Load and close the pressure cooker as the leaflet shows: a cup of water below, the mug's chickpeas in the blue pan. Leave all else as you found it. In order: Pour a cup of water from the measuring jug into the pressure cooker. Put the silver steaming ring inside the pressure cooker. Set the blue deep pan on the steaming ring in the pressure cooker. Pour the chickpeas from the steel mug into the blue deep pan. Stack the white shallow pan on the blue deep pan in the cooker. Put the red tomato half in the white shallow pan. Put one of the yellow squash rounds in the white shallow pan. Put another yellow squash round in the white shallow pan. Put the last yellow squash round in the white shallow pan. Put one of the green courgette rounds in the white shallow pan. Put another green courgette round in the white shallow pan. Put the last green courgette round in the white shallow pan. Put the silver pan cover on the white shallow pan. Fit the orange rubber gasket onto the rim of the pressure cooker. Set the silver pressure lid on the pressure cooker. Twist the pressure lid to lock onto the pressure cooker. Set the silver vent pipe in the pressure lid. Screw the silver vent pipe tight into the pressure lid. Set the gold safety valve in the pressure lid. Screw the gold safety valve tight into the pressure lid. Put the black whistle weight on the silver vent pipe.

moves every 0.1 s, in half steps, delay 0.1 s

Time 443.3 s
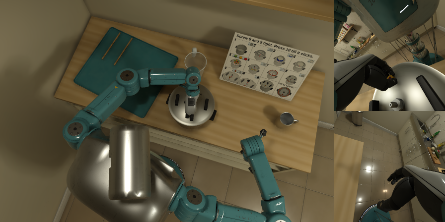C573 R571789282484595525553530421066t515507624i521588625m504588625e576742220 L507802341501600500501500600010t520463624i523440625m505436625e441748359

L499500497500518500500
hold
Lt494471485i498510496m500515493
hold
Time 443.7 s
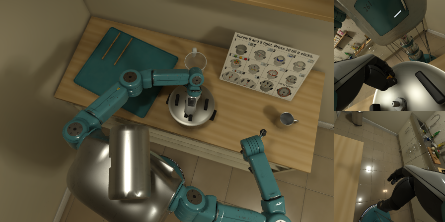C573 R571789282484595525553530421066t515507624i521588625m504588625e576742220 L507802341501600500511500599008t519462623i524442624m505436625e444747357

L503498497t496478490i499507497m500512495
L507498494t498492497i500502499m501504498
L511500494500494500500t500501500i500499500m501500500
L511500494500460500500t500501500i500498500m500499500
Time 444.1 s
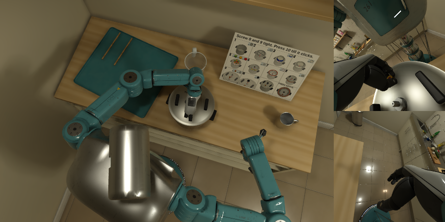C573 R571789282484595525553530421066t515507624i521588625m504588625e576742220 L507802341500600500511500599010t520463624i524442624m505435625e445747357

L509500495500422500500t499501500i499498500m500498500e428508544
L502500501500402500500t499501500i499498500m500498500e407506552
L499500502498406499500t499506500i499495500m500494500
L500500500497440497500t497510500i500493500m501494500
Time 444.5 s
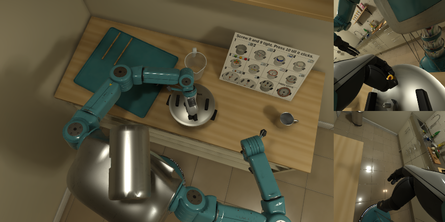C573 R571789282484595525553530421066t515507624i521588625m504588625e576742220 L508802340500600501458499591016t520466624i524438624m505432625e433748364

L502500501499476497500t496509500i500492500
Lt497505500i500494501m501499500
L500500500i500499501m501502500
Lt499497500
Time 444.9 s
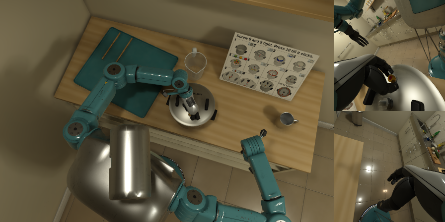C573 R571789282484595525553530421066t515507624i521588625m504588625e576742220 L509802340501600500442500581032t516475624i524429625m506428625e426748367

Lt499496500i500504500m500504500
Li500505500m500504500
Lt500497500i500505500m500504500
Lt500497500i500505500m500504500
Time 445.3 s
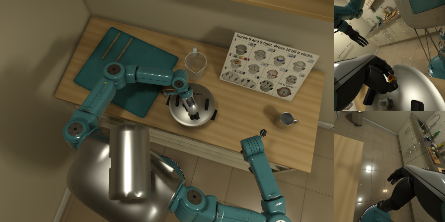C573 R571789282484595525553530421066t515507624i521588625m504588625e576742220 L508802340501600500442500581024t515471624i524434625m506432625e426748367

Lt500497500i500505500m500504500
Lt500497500i500501500m500499500
Lt500497500i500499500
Lt500497501
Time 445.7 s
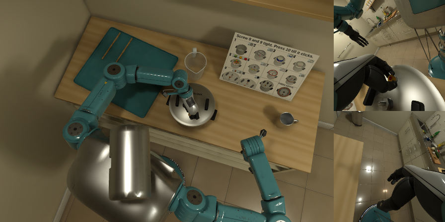C573 R571789281484595525553530421066t515507624i521588625m504588625e576742220 L508802340501600500442500581019t516468624i524436626m507433625e426748367

Lt499497500
Lt499496500
Lt500499499i500502499
Lt501489496i499507498m500505498
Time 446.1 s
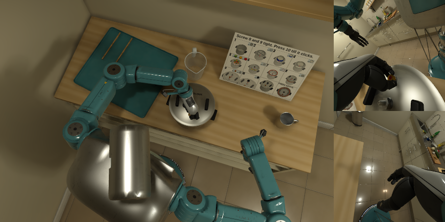C573 R571789282484595525553530421066t515507624i521588625m504588625e576742220 L508802340501600500442500581018t515466625i524435626m507432625e426748367

Lt502481493i498511497m499510497
Lt503476490i498513496m499512496
Lt502476490
Lt503476490i498512496
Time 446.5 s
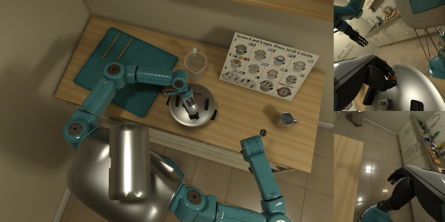C573 R571789282484595525553530421066t515507624i521588625m504588625e576742220 L508802340501600500442500581013t516464624i524437625m506434625e426748367

Lt502475490i498512496m500511496
L502498501500502500500i498513496
L502498501500510500500t502475489
L501500498500520500500
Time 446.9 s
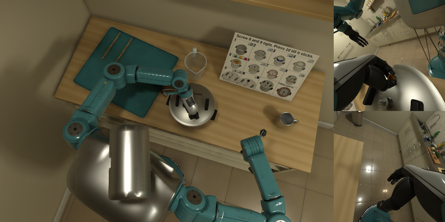C573 R571789282484595525553530421066t515507624i521588625m504588625e576742220 L508802341501600500443500582013t516463624i525437625m506434625e426748367

L501500498500524500500t502472487i497515495m500513495
L501500498500526500500t503469485i496515494m500515494
L501500498500526500500
L501500498502526501500t501469485
